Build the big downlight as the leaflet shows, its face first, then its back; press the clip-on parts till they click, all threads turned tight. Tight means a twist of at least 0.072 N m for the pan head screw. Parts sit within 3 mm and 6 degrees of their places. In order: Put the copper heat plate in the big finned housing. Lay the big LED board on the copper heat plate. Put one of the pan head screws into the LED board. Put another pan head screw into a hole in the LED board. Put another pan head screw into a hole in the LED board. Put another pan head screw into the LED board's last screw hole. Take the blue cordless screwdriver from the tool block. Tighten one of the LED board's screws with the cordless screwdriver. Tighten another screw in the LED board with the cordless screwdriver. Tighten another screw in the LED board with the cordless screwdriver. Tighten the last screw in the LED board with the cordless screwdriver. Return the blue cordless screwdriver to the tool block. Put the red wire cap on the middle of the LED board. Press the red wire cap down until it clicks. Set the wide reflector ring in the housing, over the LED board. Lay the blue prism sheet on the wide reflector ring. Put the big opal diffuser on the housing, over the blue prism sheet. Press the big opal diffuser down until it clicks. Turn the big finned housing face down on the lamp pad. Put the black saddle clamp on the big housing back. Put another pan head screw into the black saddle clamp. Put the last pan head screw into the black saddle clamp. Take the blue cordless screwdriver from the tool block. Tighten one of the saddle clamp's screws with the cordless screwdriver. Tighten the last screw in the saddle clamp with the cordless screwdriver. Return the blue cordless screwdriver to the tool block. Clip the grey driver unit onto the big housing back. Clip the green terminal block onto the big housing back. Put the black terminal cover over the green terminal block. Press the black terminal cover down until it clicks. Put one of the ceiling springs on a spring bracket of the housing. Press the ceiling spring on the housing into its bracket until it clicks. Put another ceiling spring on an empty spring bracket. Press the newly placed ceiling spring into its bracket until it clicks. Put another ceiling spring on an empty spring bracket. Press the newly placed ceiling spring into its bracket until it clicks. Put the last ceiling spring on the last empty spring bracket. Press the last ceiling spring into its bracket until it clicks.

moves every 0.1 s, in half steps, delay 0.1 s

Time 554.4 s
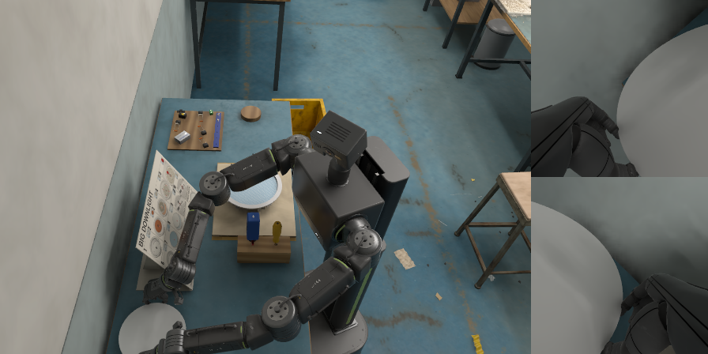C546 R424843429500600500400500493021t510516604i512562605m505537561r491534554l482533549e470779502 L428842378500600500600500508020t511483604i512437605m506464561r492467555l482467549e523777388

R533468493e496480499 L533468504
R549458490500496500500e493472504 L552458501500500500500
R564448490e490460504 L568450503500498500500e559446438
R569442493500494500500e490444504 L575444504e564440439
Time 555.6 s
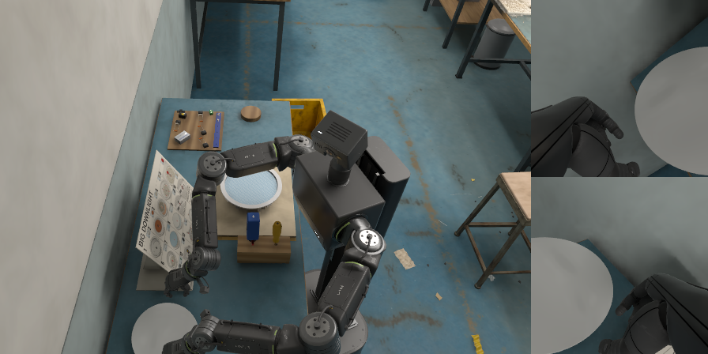C546 R444825428500600500401500488020t513517605i513562605m505537562r491534555l482533550e467759505 L449825378500600500599500512019t513483604i513438605m506464562r492467555l482467550e544760368

Rt500500499
R494506503503498503500t500499500e504496490 L497510500503498503500
R482514504507496507500e508490480 L490530496507496507500
R472522506510494510500e508498477 L484546493510494510500
R467526504510494513500e508506480 L480554492510494513500
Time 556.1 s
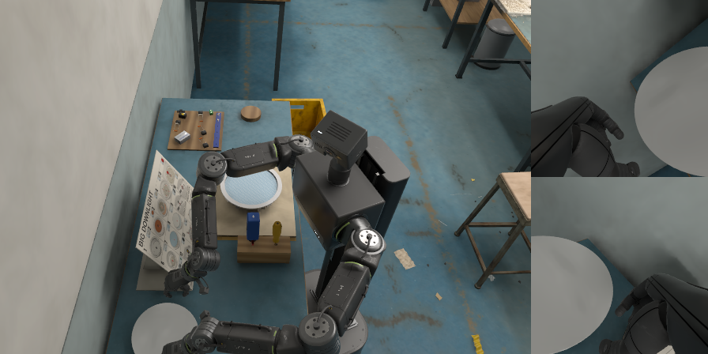C546 R442827428498600502401498487020t513517604i513561605m505537562r491534555l482533550e468758503 L448828378498600502599502513019t513483604i513439605m506464562r492467555l482467550e544763369

R467528504511494514500 L479554493511494514500
R467528504511494514500 L480554492511494514500
R467526507513494513500 L480554492511492514500
R467526507513494513500e506530483 L482554490511492514500
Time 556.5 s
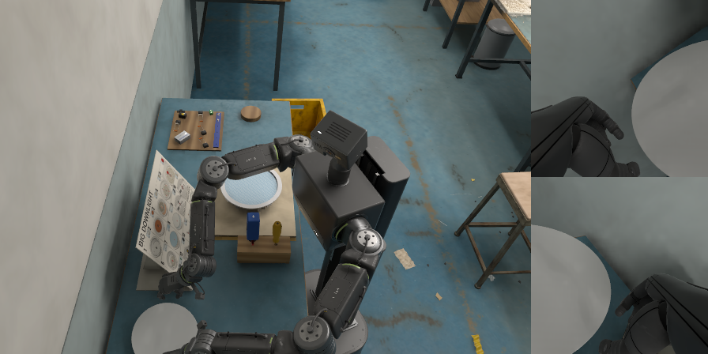C546 R436832429491599509402492483020t513517604i513561605m505537562r491534555l482533550e470761499 L444838376490599509598508517019t513483604i513439605m506464562r492467555l482467550e542770370

R475520506510494510500e506528489 L486540494509494511500e490536513
L492522497e493520510
R494502503501498504500
hold
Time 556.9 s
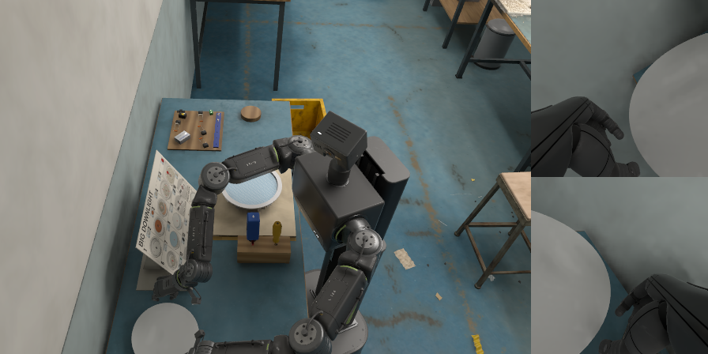C546 R431835429485598514403488480020t513517604i513561605m505537562r491534555l482533550e470763498 L442844374485598513597512520019t513483604i513439605m506464562r492467555l482467550e540775372

L503498506500500500500
hold
hold
R501508501 L500508506
R500518503 L499518507501500501500
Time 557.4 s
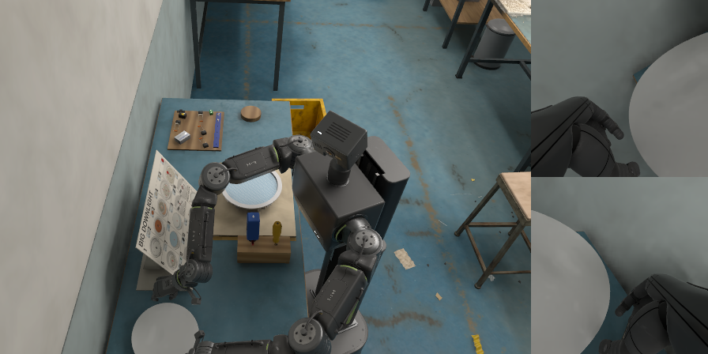C546 R431835429485598514403488480020t513517604i513561605m505537562r491534555l482533550e470764498 L442844375485598514597512520019t513483604i513439605m506464562r492467555l482467550e540775372

R500522503 L497522508
R499522504 L499520507
R499514501 L500514508
R500510500 L500508508
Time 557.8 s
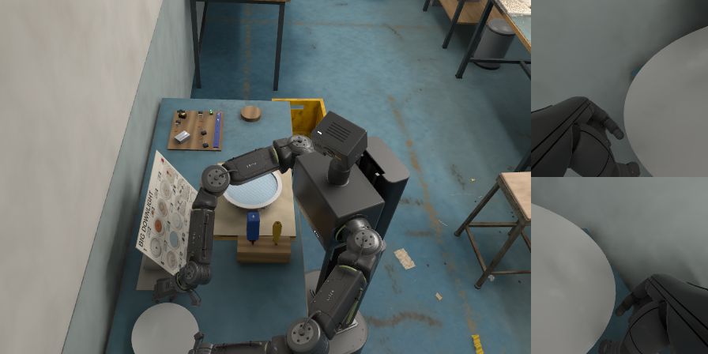C546 R431839429485598514403488480020t513517604i513561605m505537562r491534555l482533550e471766497 L441848375484598514597513520019t513483604i513439605m506464562r492467555l482467550e539777373

R501506496 L500502511
R504504493 L500498514
R504500490 L500496517
R504500490 L500496517
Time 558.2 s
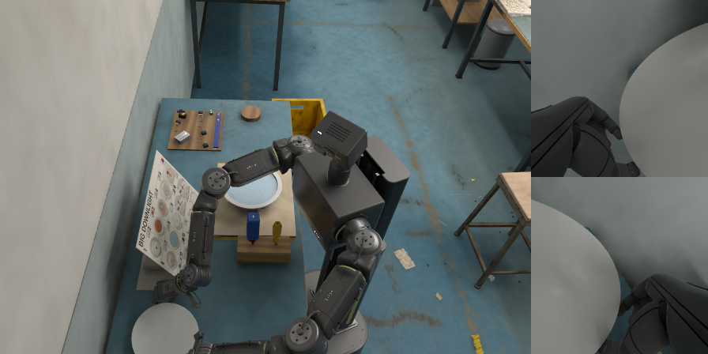C546 R431840428485598514403488480020t513517604i513561605m505537562r491534555l482533550e471768496 L441849377484598514597513520019t512483604i513439605m506464562r492467555l482467550e538778374

L500496514t501500501
hold
Lt503500501i501500500
Ri501500501 Lt504499500
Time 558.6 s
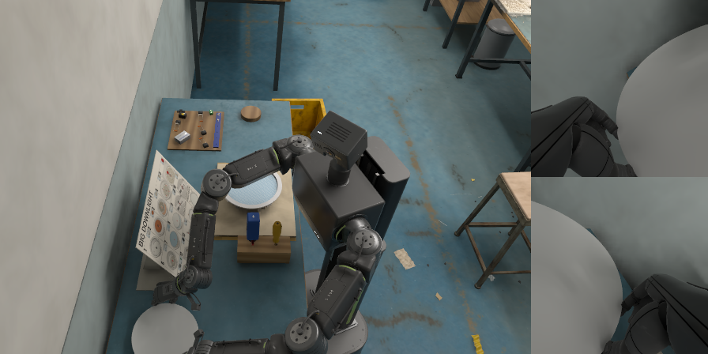C546 R431840427485598514403487480020t511517604i511563606m505537562r491534555l482533550e472768495 L441849377484598514597513521020t510483604i512438605m506464562r492467555l482467550e538777374

Rt503500501 Lt505499500
hold
Rt504501500i502498500 Lt506499500i502501500
Ri502498500
R503498497 L500496511t507499500
R504496496t505500500
R504494496i503498499 L499490513
R507492496 L501486513499500499500t507499500
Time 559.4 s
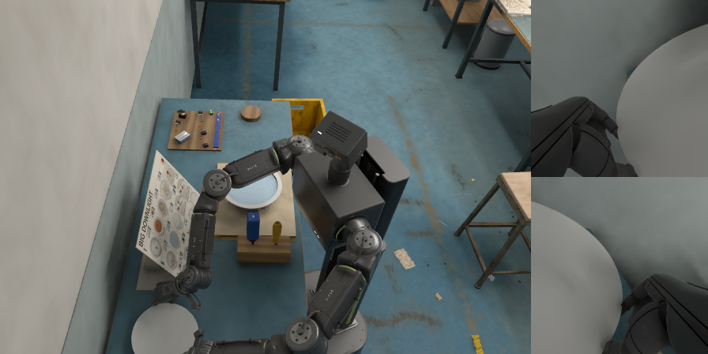C546 R431840427485598514403487480020t511517604i512563606m505537562r491534555l482533550e472768495 L441849377484598514597513521020t511483604i512438605m506464562r492467555l482467550e538777373

R508490497496498496500i503497499 L501478513496500496500
R510488499493498493500t506501500i502497500 L506472514493502493500t508499500
R513488499489498489500 L509464514490502490500
R517490500486498486500 L516460516489502486500i502501501
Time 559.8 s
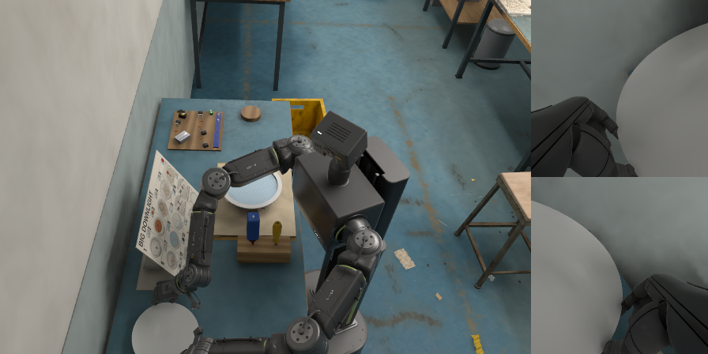C546 R432839428488599511402490481020t511517604i512562605m505537563r491534555l482533550e471767497 L442845377488599510597510520020t511484604i512438605m506464562r492467555l482467550e539774373

R524492501486498483500t506500500 L521460516487500484500t509498500e497458497
R531494503486498483500t507500500 L525462517487500484500e501460496
R535494501487498484500 L528466517487500487500t509498500
R537494500489500489500 L528472517490502490500
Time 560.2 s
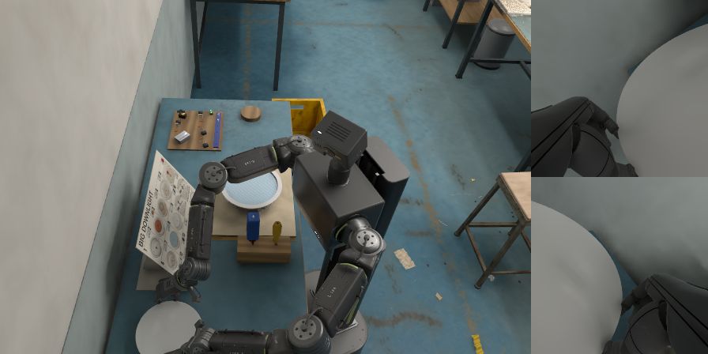C546 R436838429496600504402497481020t512517604i512562605m505537563r491534555l482533550e468766502 L446840378496600503598503520020t511484604i513438606m506464562r492467555l482467550e540768371

R530494499491500492500 L524478516494502492500t510498500
Ri503497500
R513496496t508501501
Lt510497500
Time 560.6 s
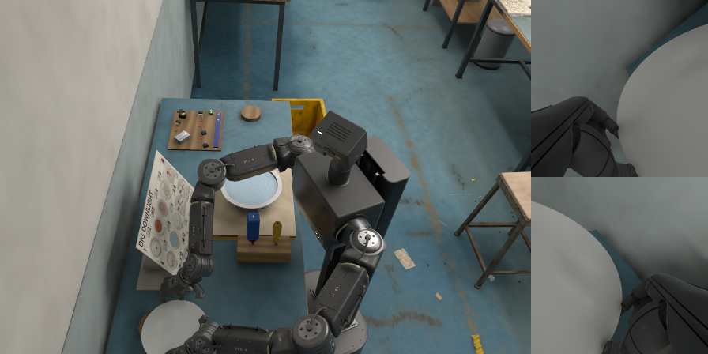C546 R439838429500600500402500482020t512516604i513562605m505537563r491534555l482533550e467766504 L449837378500600500598500520020t512484604i513438606m506464562r492467555l482467550e542766370

Rt508502500 L500496514
Rt508502500 Li502501499
Lt511497500
Ri502496501
R511494494 L506494514
R518492496499496501500i502496500e501492496 L513490513500500500500i501502500
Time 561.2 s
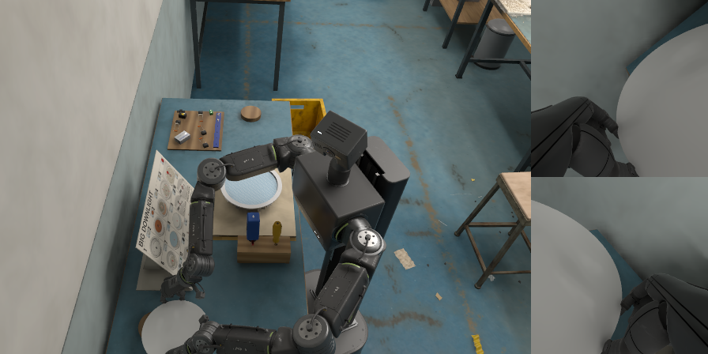C546 R439838429500600501402500482020t512517605i513562606m505537563r491534555l482533550e467766505 L450837378500600500598500520020t512483605i513438605m506464562r492467555l482467550e542766370

R528486497t508502499e501486496 L524486516t511497499
R535480499499496499500 L533480515501498501500
R542472500499496499500 L541474518501496501500
R550468504499494499500 L550468521t512497499
